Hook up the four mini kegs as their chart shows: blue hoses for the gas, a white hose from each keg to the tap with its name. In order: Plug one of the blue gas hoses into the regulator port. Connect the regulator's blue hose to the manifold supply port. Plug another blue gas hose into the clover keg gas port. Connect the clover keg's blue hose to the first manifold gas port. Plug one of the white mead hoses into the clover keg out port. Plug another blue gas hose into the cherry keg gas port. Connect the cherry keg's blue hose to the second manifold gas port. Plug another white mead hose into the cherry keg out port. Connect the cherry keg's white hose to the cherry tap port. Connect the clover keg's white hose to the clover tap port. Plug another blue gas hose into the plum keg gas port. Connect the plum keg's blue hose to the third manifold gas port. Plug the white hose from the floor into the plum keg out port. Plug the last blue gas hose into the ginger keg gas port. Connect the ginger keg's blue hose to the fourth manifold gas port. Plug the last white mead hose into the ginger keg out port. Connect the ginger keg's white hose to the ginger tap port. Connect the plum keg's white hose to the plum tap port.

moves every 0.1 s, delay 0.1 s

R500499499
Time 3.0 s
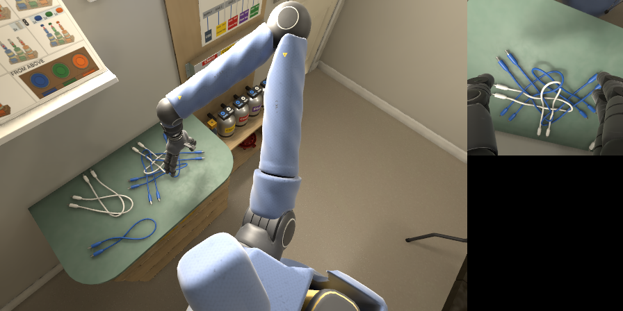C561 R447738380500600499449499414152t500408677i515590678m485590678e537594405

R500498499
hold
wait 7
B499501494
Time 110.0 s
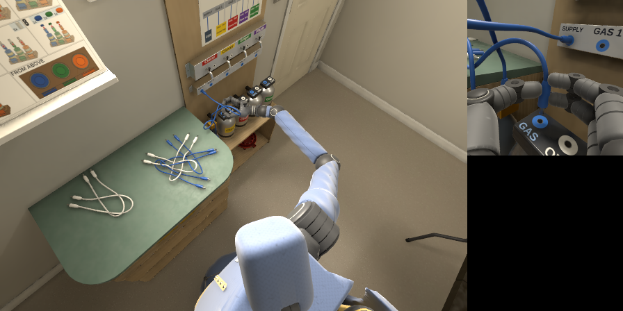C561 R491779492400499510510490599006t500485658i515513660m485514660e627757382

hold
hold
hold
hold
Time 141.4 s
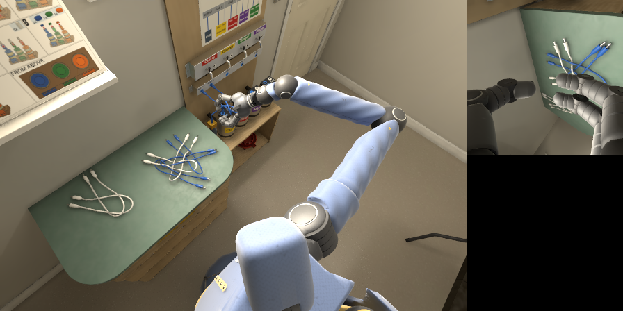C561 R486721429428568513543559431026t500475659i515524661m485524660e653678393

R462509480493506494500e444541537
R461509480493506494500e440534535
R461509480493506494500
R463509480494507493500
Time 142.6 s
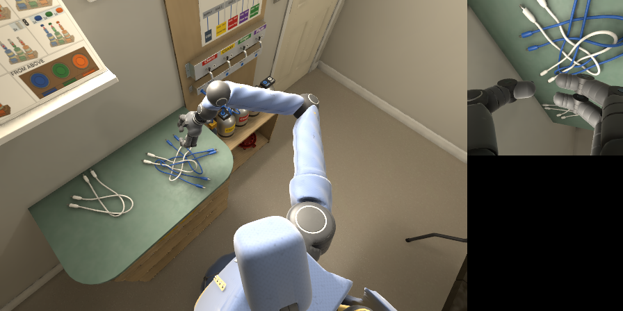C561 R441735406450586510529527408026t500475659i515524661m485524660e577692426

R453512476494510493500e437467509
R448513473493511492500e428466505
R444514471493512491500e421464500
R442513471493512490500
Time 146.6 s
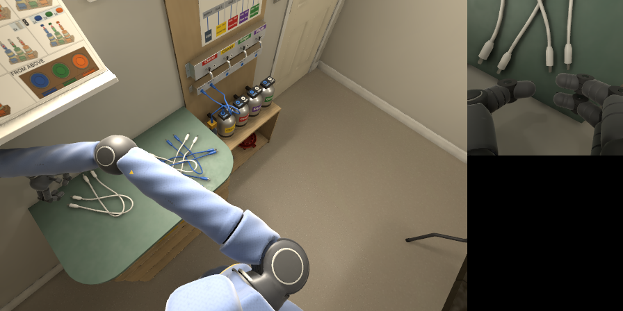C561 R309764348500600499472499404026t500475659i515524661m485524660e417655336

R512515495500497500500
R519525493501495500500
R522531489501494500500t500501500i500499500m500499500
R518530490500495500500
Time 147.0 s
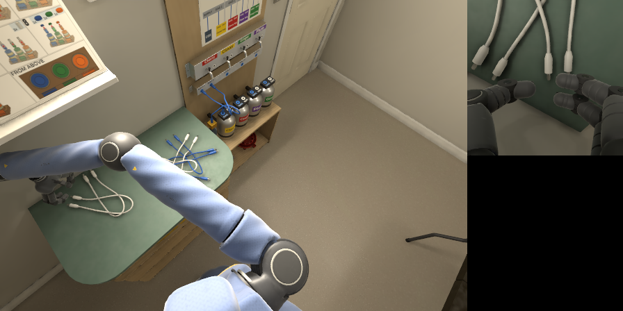C561 R314772346500600500477501403026t500475659i515524661m485524660e422657344

R512525494500497500500
R506519498500500500500t500502499i500498499m500498499
R503514502500503500500t500500499i500499500m500499500
R503508507500507500500t500502499i500497499m500498499
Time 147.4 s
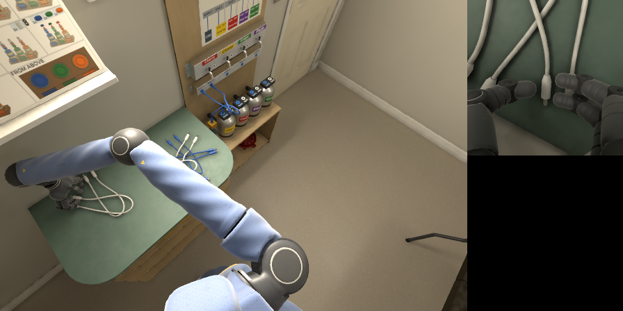C561 R319782344500600501480501402023t500477658i515522660m485522660e424662347

R504504511500511500500t500500501i500499500m500499500
R504502514500513500500t500500501
R504502513500512500500
R503501509500509500500
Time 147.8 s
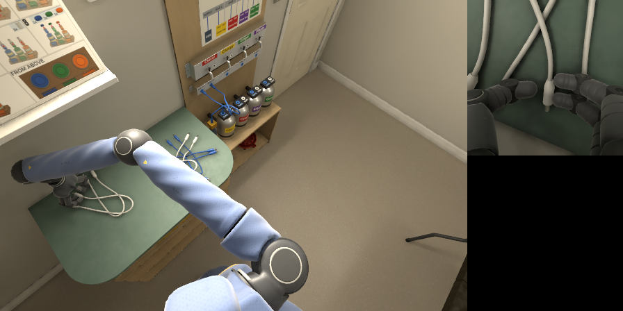C561 R320785349500600500465500406022t500477659i515521660m485521660e425666349

R502501506500507500500m500500501
hold
R501500500
hold
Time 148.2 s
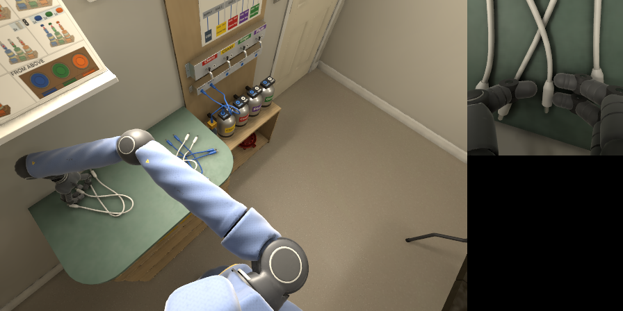C561 R320785352500600500457500409022t500477659i515521660m485522660e425667350

hold
hold
hold
R500500499m500500499
R500501499
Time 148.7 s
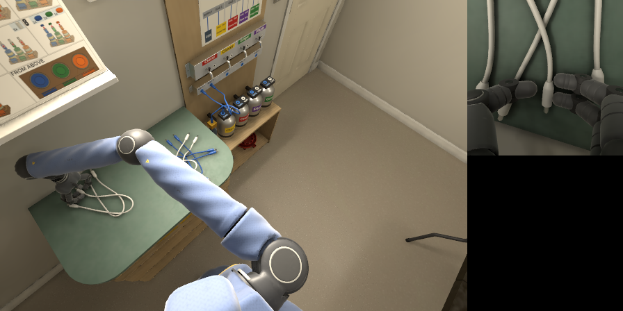C561 R320785352500600500458500409022t500477659i515521660m485522661e425667350

R500501499
R499501499
hold
hold
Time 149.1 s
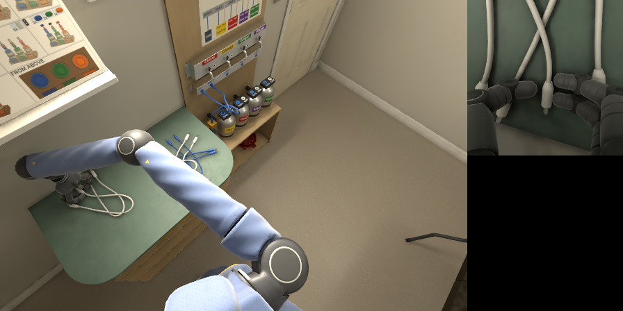C561 R320786352501600500458500409022t500477659i515521660m485521660e425667349

hold
hold
hold
Rt500505500i500495500m500496501
hold
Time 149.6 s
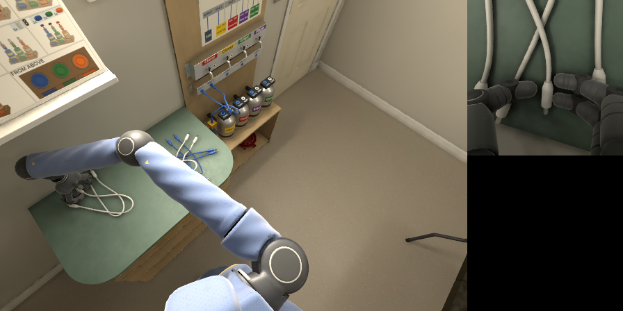C561 R320786352501600500458500409022t500477659i515521660m485521660e425667349

Rt500505500i500495500m500495500
Rt500504500i500495500m500495500
Ri500495500m500495500
Rt500499500i500495500m500499500
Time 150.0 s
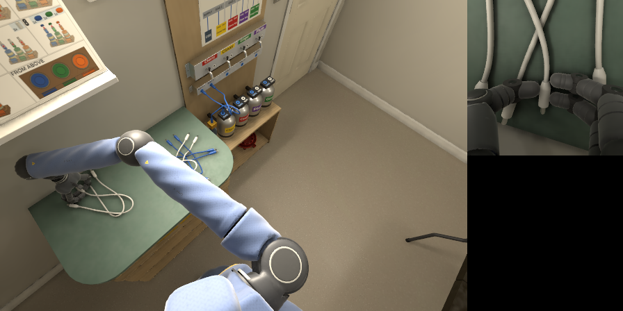C561 R320786352501600500458500409011t500482659i515514660m485516661e425667349

Ri500495500m500501499
Ri500494499
Rt500501499i500499499m500499499
Rt500508496i500495497m500493498
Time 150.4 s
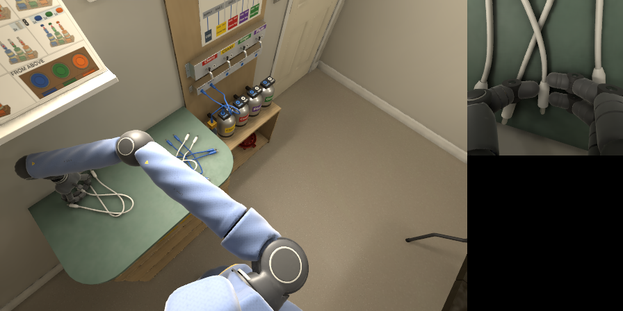C561 R320786352501600500458500409011t500480659i515510661m485516660e425667349

Rt500515492i500490494m500488495
Rt500518489i500486491m500485492
Rt500517490
Ri500486492
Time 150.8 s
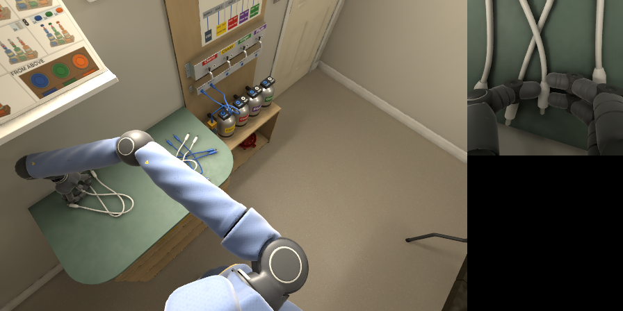C561 R320786352501600500458500409006t500483657i515510660m485514659e425667349

Rm500486493
hold
Rt500517491
hold
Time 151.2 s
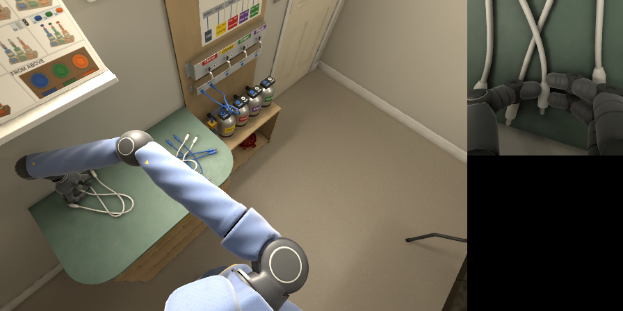C561 R320786352501600500458500409006t500484657i515510660m485514660e425667349

R501499498
R502497498
R504489497
R506480497
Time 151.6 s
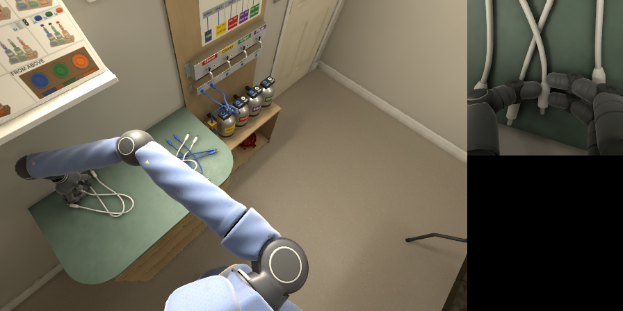C561 R320786352501600500458500409006t500484658i515510660m485514660e425667350

R509467496500501501500
R513459494499501502500e515471513
R518454492497502504500e529467524
R523455491495503507500e541474535
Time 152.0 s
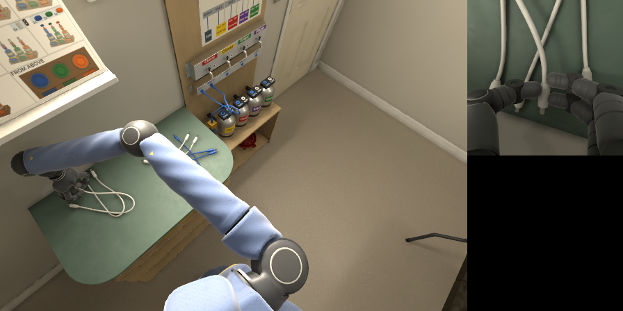C561 R324774351499600500457499410005t500484658i515510660m485514660e431658355

R525461491492504510500
R525467491491504512500
R526469491490505513500
R527468489489505514500
